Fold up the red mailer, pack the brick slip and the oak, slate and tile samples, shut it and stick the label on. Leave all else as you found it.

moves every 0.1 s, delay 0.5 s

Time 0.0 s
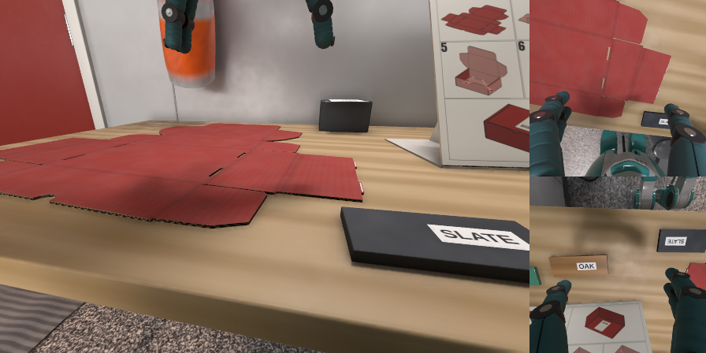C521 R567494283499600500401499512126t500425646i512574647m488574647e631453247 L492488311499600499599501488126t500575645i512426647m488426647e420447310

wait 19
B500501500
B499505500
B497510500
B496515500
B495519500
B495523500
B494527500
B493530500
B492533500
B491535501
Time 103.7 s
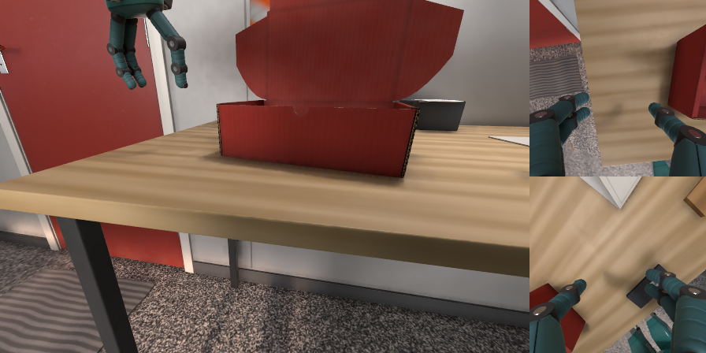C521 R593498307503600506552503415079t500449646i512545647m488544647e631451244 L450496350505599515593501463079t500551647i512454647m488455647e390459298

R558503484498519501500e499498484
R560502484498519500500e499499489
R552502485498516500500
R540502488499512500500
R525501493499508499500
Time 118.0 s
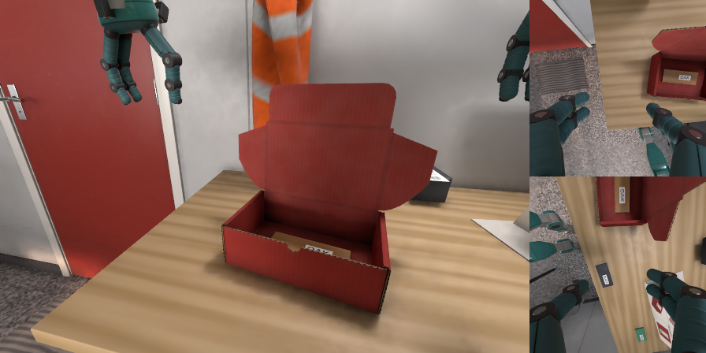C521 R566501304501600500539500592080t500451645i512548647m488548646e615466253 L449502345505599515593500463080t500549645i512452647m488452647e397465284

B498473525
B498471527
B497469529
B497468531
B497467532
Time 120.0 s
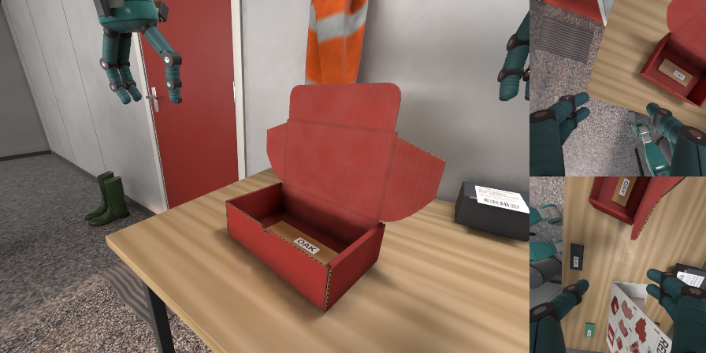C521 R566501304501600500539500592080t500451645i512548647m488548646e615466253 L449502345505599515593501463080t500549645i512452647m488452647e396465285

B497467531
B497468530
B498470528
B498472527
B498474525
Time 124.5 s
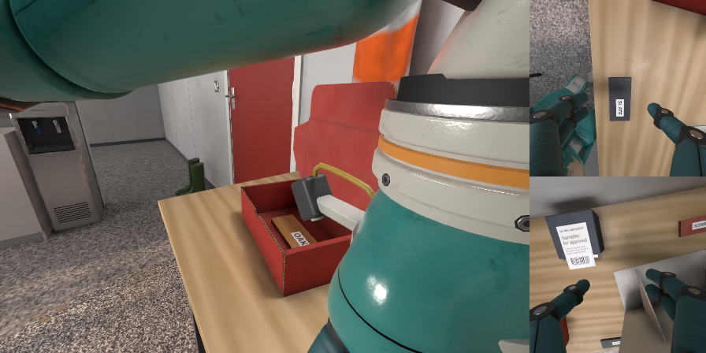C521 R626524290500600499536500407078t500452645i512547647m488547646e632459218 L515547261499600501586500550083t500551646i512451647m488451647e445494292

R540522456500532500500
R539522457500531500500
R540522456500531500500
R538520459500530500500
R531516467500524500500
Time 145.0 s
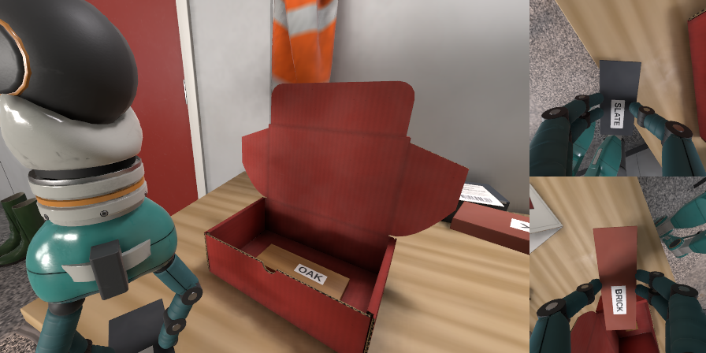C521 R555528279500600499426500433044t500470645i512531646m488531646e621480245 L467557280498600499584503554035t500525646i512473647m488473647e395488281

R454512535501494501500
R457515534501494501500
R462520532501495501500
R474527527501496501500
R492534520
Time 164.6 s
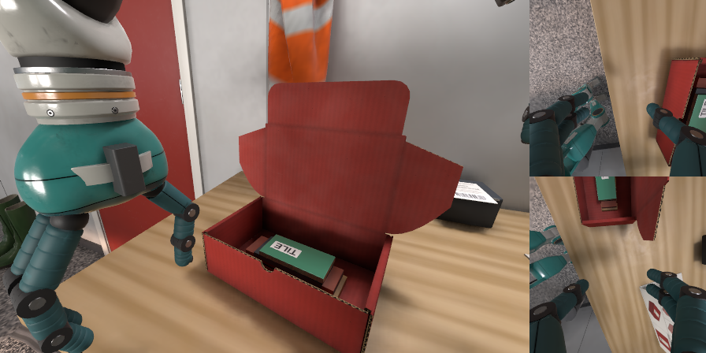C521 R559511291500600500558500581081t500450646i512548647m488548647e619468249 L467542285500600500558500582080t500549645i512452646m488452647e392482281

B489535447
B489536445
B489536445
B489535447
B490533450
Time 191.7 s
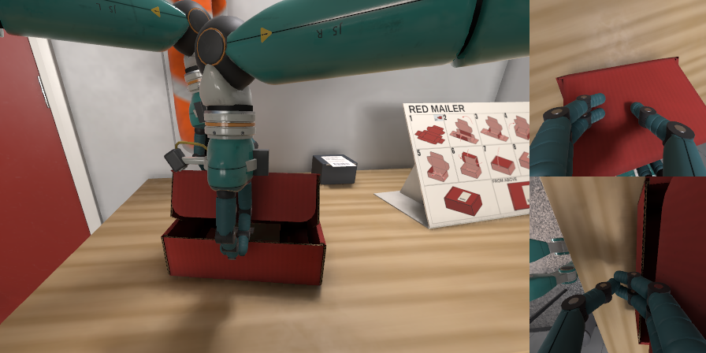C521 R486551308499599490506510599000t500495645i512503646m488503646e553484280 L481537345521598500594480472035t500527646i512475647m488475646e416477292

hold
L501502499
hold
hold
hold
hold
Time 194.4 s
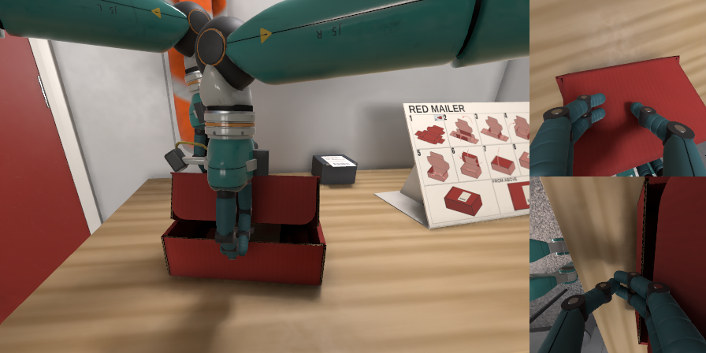C521 R485551309499599490507510599000t500495645i512503646m488503647e553484280 L481537345521598499594480472034t500527646i512475647m488475647e416478292

R499507497 L500510494
R499506496 L500509494m500499501
R499503498 L500507495
R500501500i500499500m500499500
Lm500498501
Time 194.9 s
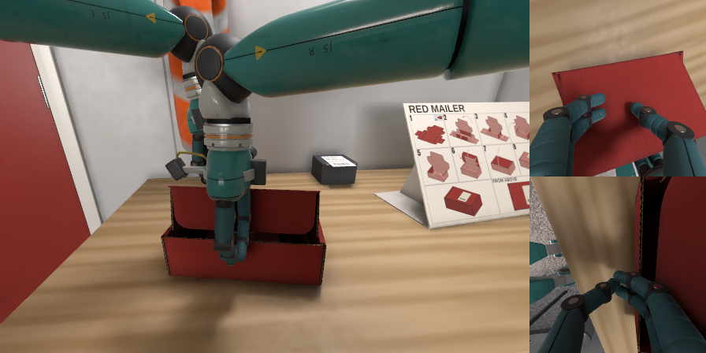C521 R485555309499599490508510599000t500494645i512502646m488503646e551486279 L480540342521598499594480471034t500527646i512475647m488476646e414479292

L500505498
Rm500500499
Rm500501500
Lm500497501
Rm500501500
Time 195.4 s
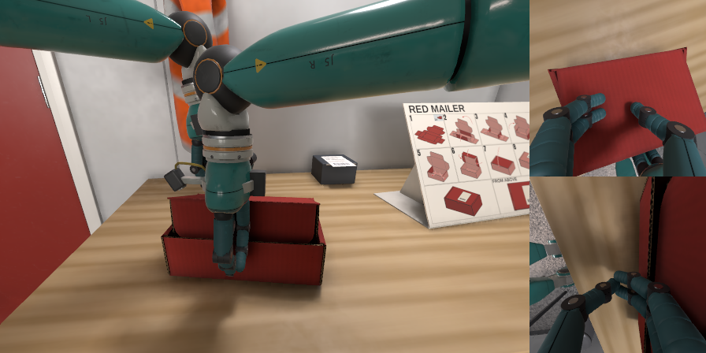C521 R485558308499599490508510599000t500495645i512503646m488503646e551488279 L480541341521598499594480471034t500527646i512475647m488476646e413480291

hold
Lm500497501
hold
hold
Lm500496501
hold
hold
Lm500496502
hold
hold
hold
hold
hold
hold
hold
hold
Lm500495502
hold
hold
hold
Lm500495501
hold
hold
Rt500502499
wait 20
L499508497
R500498501 L498511495
R499497495 L498515494m500495502
R500494490 L499517493
R504486486 L499516494
R508478484m500499499 L499513497
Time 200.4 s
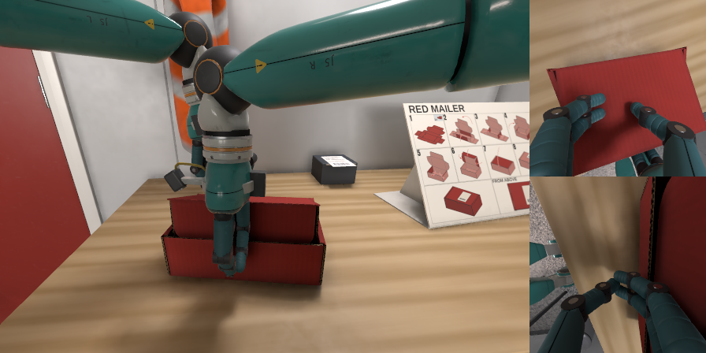C521 R485558308499599490508510599000t500494645i512503646m488502646e551488279 L480541341521598499594480472035t500527646i512475647m488475646e413480291

R511474487 L499512498
R512474490t500503499 L500512499m500497501
R511479493 L500509500
R508485495m500498500 L500509499
R504492498t500502499 Lm500497501
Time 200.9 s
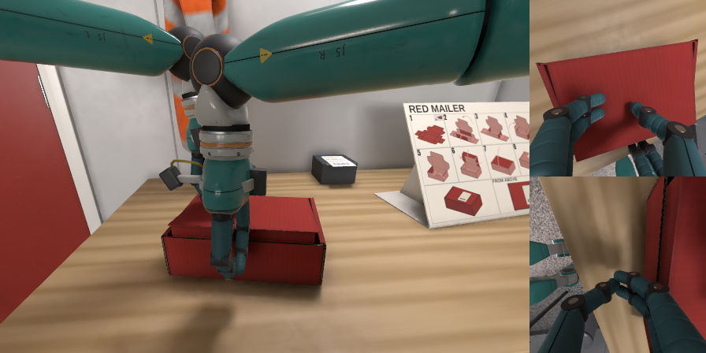C521 R485555304499600490508510599000t500495645i512503646m488504646e555486279 L480547339521598499594480472035t500527646i512475647m488474647e412482291

Rm500498500
hold
hold
Rm500499499
hold
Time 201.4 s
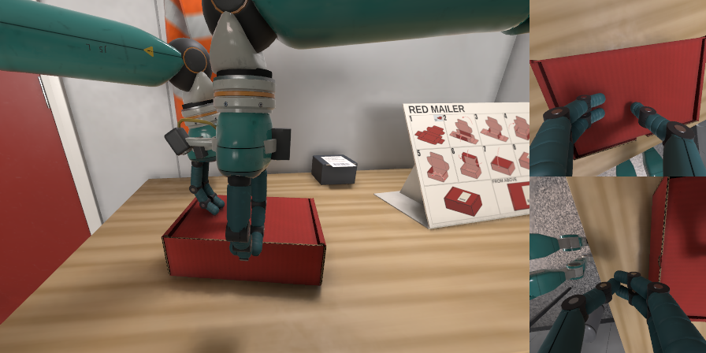C520 R491543299499600490508510599000t500495645i512503646m488504646e563480280 L480550339520598499594480472035t500527646i512475647m488475646e412484290

hold
hold
hold
hold
Lm500497503
hold
hold
hold
L501508499
Lm500496502
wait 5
Lm500495503
hold
hold
Lm500495502
hold
hold
L501501499i500499500m500493502
L500492499
L493478501
L484465502m500501500
L473464503m500504499
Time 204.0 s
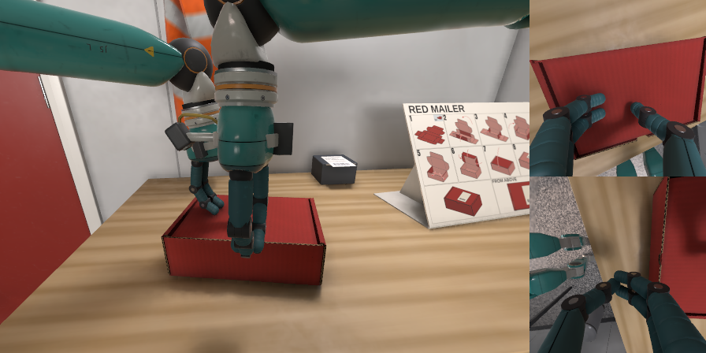C520 R491542298499599490508510599000t500495645i512503646m488503646e563479280 L479550339520598499594481472034t500527646i512475647m488475646e412484291

L465467504m500504498
L468474504
L477482503m500501499
L489491502
L496497501
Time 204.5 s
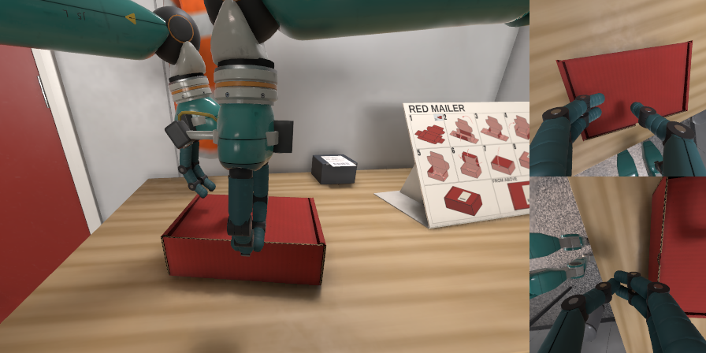C521 R491542299499600490508510599000t500495645i512503646m488503646e563479280 L475539339521598499594480472037t500527646i512474647m488470648e408479290

hold
hold
hold
hold
L501502500
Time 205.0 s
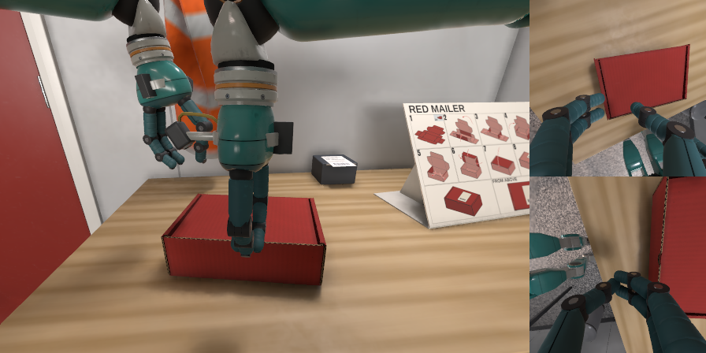C521 R491542298499599490508510599000t500495645i512503646m488503646e563479280 L463528340521598499594479472036t500527646i512474647m488474646e400473286

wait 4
L500501500
hold
hold
B501498503
B501495508
B502491514
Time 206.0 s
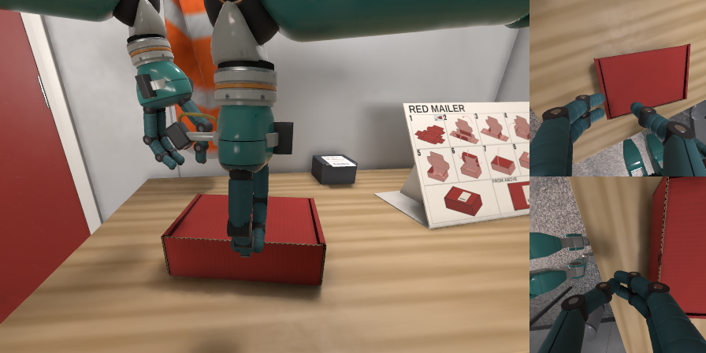C521 R491542298499599490508510599000t500495645i512503646m488503646e563479280 L462528340521598499594480472036t500527646i512474647m488474646e400473286

B503487520
B504483526
B505480531
B506477535
B507474540
B508472544
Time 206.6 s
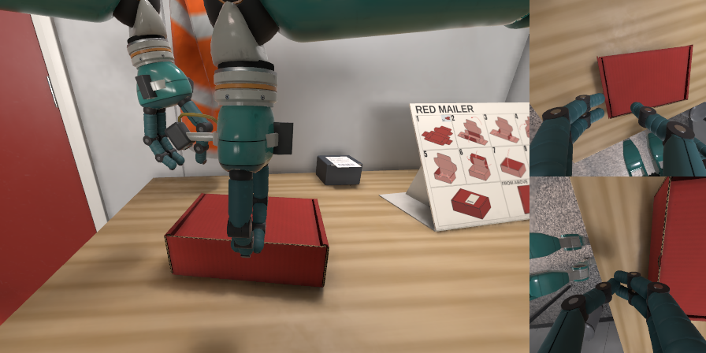C521 R491542298499599490508510599000t500495645i512503646m488503646e563479279 L463528340521598499594479472036t500527646i512474647m488474646e400473287

B508470548
B509468551
B510466555
B510465556
B510463557
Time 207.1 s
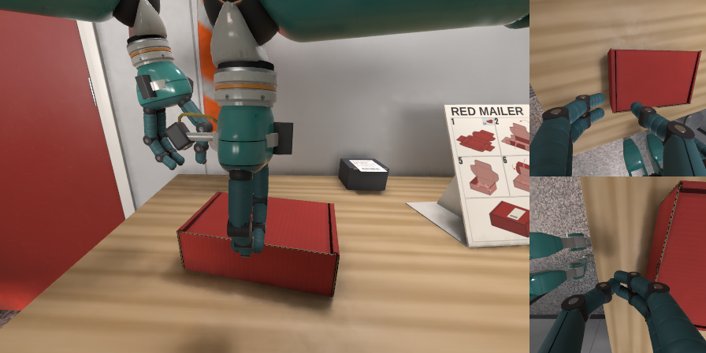C521 R491542298499599490508510599000t500495645i512503646m488503646e563479279 L463528340521598499594479472036t500527646i512474647m488474646e400473288

B510463558
B511463559
B511463558
B510463558
B510465557
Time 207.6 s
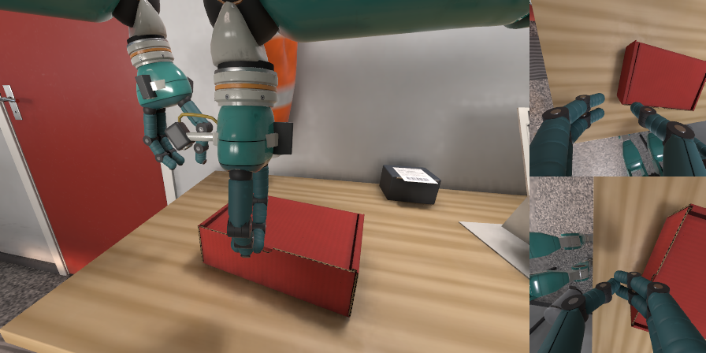C521 R491542298499599490508510599000t500495645i512503646m488503646e563479280 L462528340521598499594479472036t500527646i512474647m488474646e400473286

B510466555
B509467552
B508468550
B508471546
R500500500 B507473542
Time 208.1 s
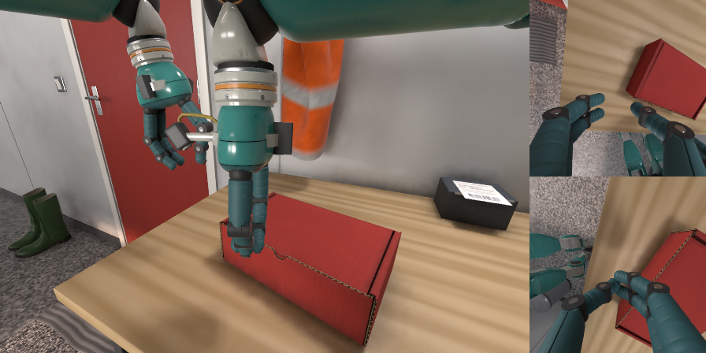C521 R491542298499599490508510599000t500495645i512503646m488503646e563479278 L462528340521598499594480472036t500527646i512474647m488474646e399473288

B506476538
B505479533
B505483527
B504486522
B503489516
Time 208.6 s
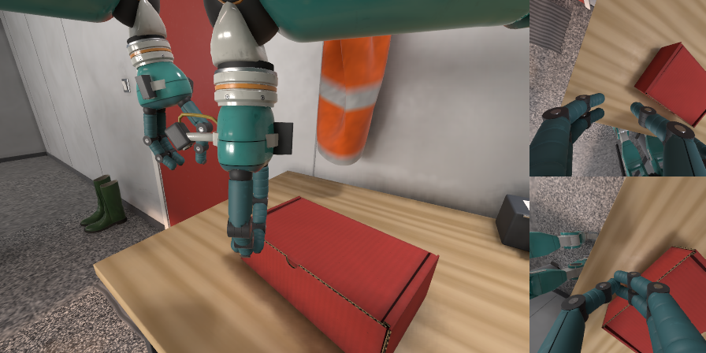C520 R491542298499599490508510599000t500495645i512503646m488503646e563479279 L462528340521598499594480472036t500527646i512474647m488474646e399473288

B501493511
B500497506
hold
hold
hold
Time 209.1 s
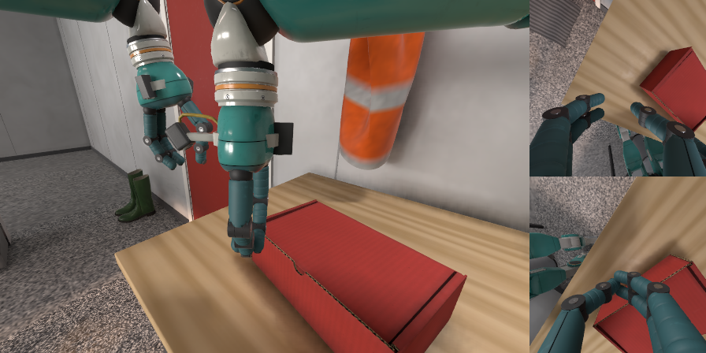C521 R491542298499599490508510599000t500495645i512503646m488503646e563479279 L462528340521598499594480472036t500527646i512474647m488474646e399473287

hold
hold
hold
hold
hold
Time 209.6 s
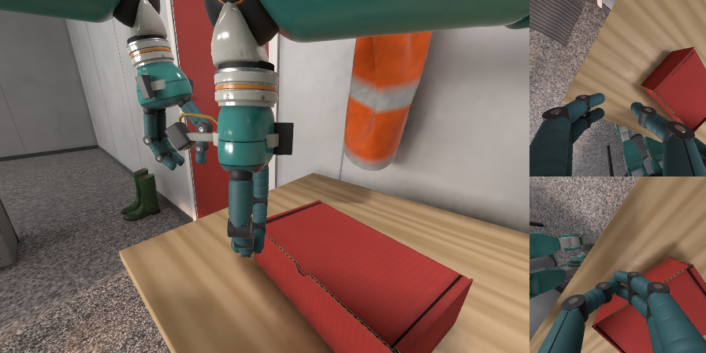C521 R491542298499599490508510599000t500495645i512503646m488503646e563479280 L462528340521598498594479472036t500527646i512474647m488474646e400473286

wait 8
R513498499502503497500i500499500m500499500 L513503502501505501500
R528495498504506493500t500494500i500506500m500506500 L529506503502510503500
R544492497506509489500t500484501i500517500m500517501 L546508505503516505500
R554490496508511486500t500479501i500522500m500519500 L557510507504521506500
R558490496510512485500m500517500 L561512507504522507500
R558490496511512486500m500510500 L561512507504522507500
R555492496510511487500 L557511506504521506500
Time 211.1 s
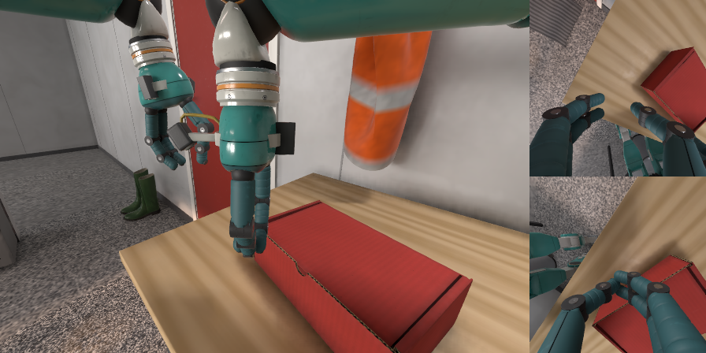C521 R492542298499600490509510599000t500495645i512503646m488503646e565479280 L463528340521598499594480471036t500527646i512474647m488474646e402473287

R552494496510510488500 L553510506503520506500
R549496497510510488500 L544508506502516505500
R547498497510509489500e519481489 L532506504501512504500
R547499497511509490500e519481488 L523505503501509503500
R552502496513510489500e523491485 L513502502501505501500
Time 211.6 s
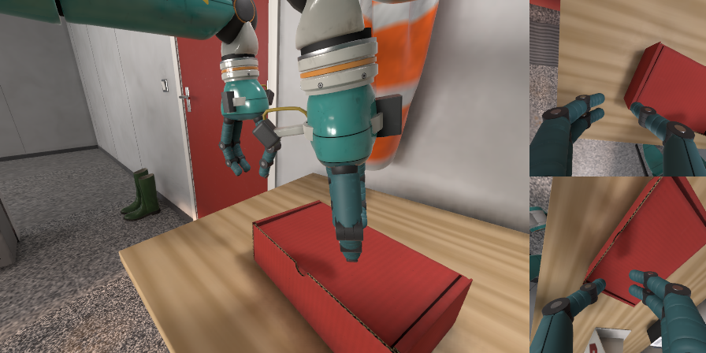C521 R519537297522598504528490596032t500475646i512524647m488523646e581470276 L491534344510599498579491439036t500527646i512474647m488474646e434475295

R557507496514510488500e523493484 L504501501
R559509497515510488500e521492484
R559512496515510488500e522501483
R559514496516509489500e523509482
R560515496517508489500
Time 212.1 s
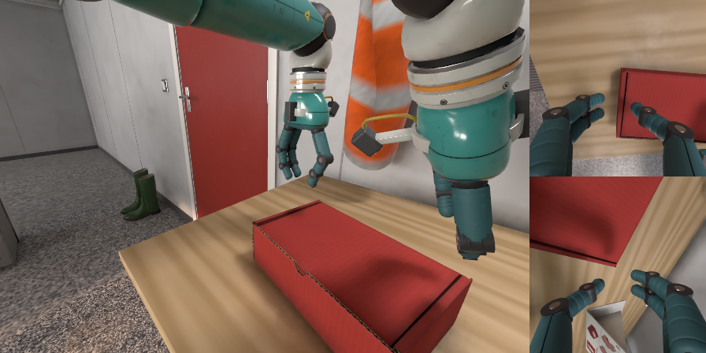C521 R548534296544588517540464584036t500473646i512526647m488526646e595462269 L514539346500600499557499418036t500527646i512474647m488474646e469475288

R560516496517507489500
R557515498517506490500
R550518503514505492500
R541520508510503495500
R527517511
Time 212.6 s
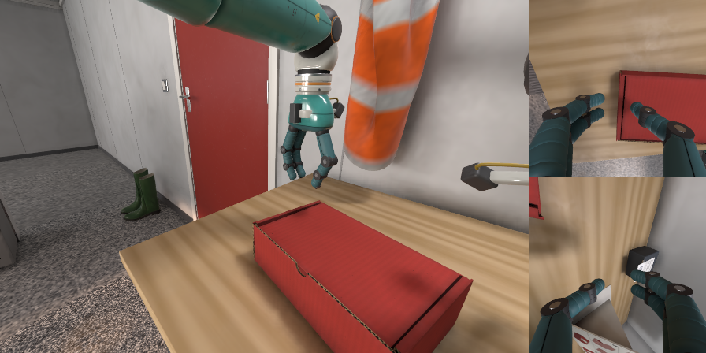C521 R581539294565570529543434562036t500473646i512526647m488526646e608461260 L517539347500600500554500416036t500527646i512474647m488474646e472475287

R515513510501500499500
R506507506
hold
R500500500
hold
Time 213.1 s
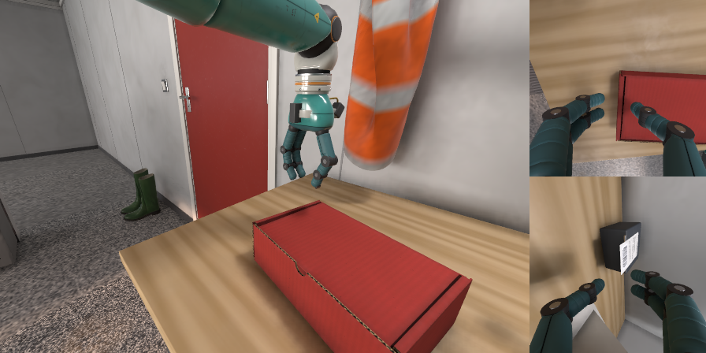C521 R613548295580546539535412533036t500473646i512526647m488526646e617469251 L517539347500600500554500416036t500527646i512474647m488474646e471475287

hold
hold
hold
L500499500
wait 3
R503503503t500506500i500495500m500495500
R507506507
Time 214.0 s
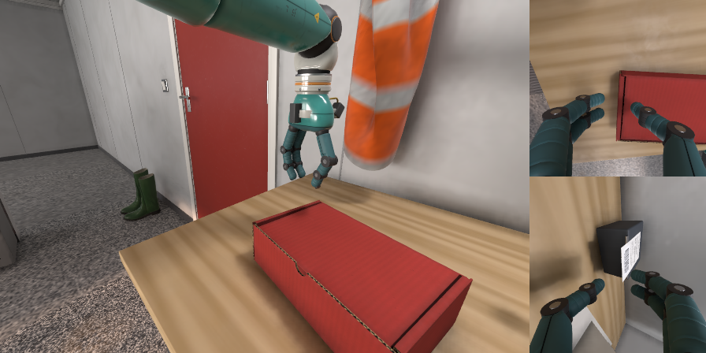C521 R617552298580545539534412532036t500473646i512526647m488526646e617471251 L517539347500600500555500416036t500527646i512474647m488474646e472475287

R510507509500499500500t500506500i500495500m500495500
R511506510t500506500i500495500m500495500
R512504510t500506500i500495500m500495500
R512502511t500506500i500495500m500495500
R511501510t500506500i500495500m500495500
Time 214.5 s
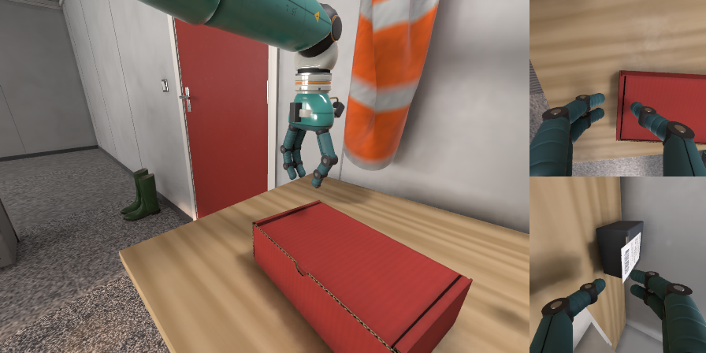C521 R618553299580545539534412532031t500476646i512524647m488524646e617471251 L517539347500600500554500416036t500527646i512474647m488474646e472475287

R509500508t500506500i500495500m500495500
R505500505t500506500i500495500m500495500
Rt500506500i500495500m500495500
Rt500505500i500495500m500495500
Ri500498500m500495500
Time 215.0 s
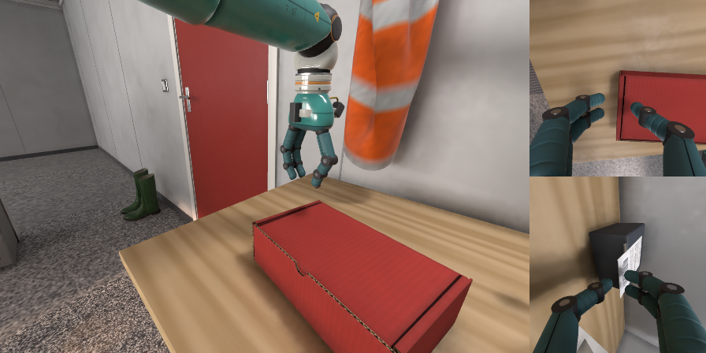C521 R625555305580545540534412532014t500485646i512516647m488516646e617472251 L517539347500600500554500416036t500527646i512474647m488474646e471475287

Rt500501499i500500499m500495500
Rt500503499i500497499m500499500
Rt500508497i500493498m500497498
Rt500512494i500490496m500493496
Rt500514493i500488495m500490495
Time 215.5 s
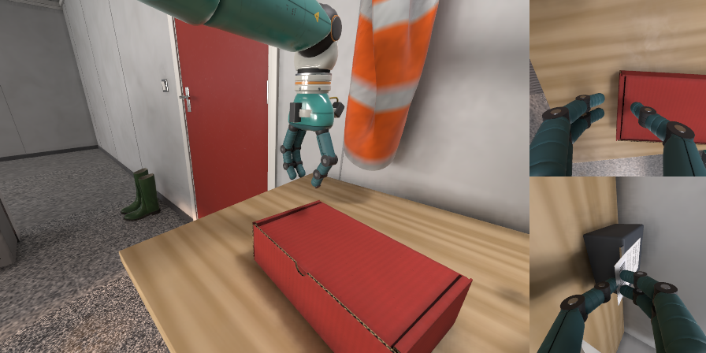C521 R626555307580545540534412532001t500492646i512511647m488510647e617472250 L516539347500600500555500416036t500527646i512474647m488474646e472475287

hold
hold
R499498499t500512494
R498494498
R496488496
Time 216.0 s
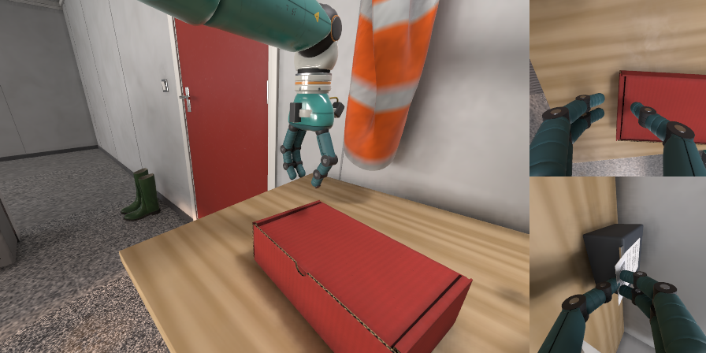C521 R626555307580545540534412532000t500495645i512510647m488508646e617472250 L516539347500600500555500416036t500527646i512474647m488474646e472475287

R493481494
R493472494
R493467494e504478492
R490465497500501500500e501477495
R483467501500502500500
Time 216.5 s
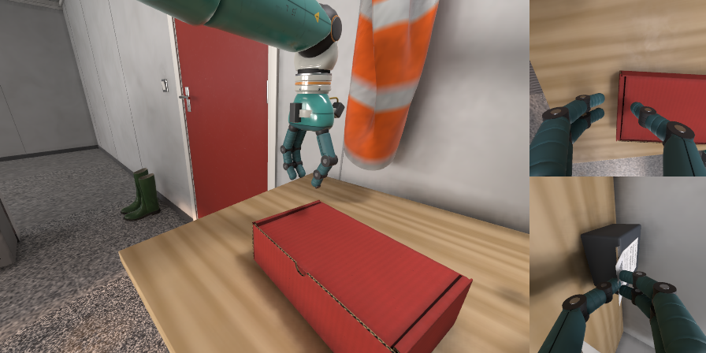C521 R626554306580545540534412532000t500496645i512509646m488508646e618471250 L517539347500600500554500416036t500527646i512474647m488474646e471475287

R472474510500504500500
R463483517499506500500
R465489518499505500500
R475493513500504500500
R487496506
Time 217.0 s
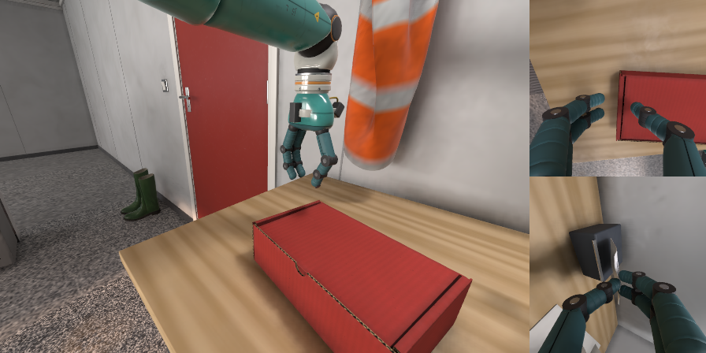C521 R621537304580545539534412532000t500496645i512509646m488508646e620461246 L516539347500600500555500416036t500527646i512474647m488474646e472475287

R496499502
hold
hold
hold
R500500501
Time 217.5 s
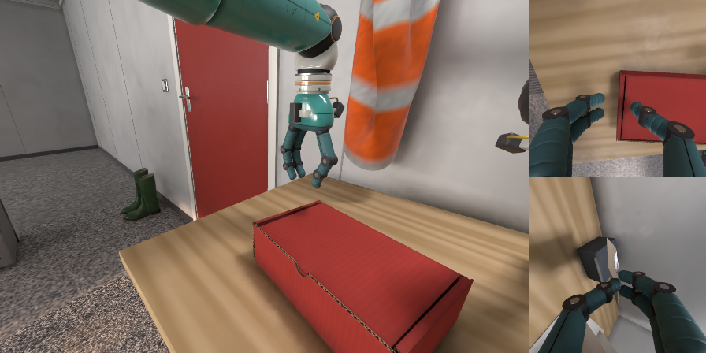C521 R606529310583546533537412530000t500496645i512509646m488508646e610460257 L516539347500600500555500416036t500527646i512474647m488474646e472475287

R500500502 L499500501 B500501498
R500500503500499500500 L498500501500499500500 B499502497
R499500504 L498500501 B499503495
R499500504500499500500t500510495i500490496m500489495 L497500501500499500500 B499504494
R498500506 L497500502500499500500 B499504493
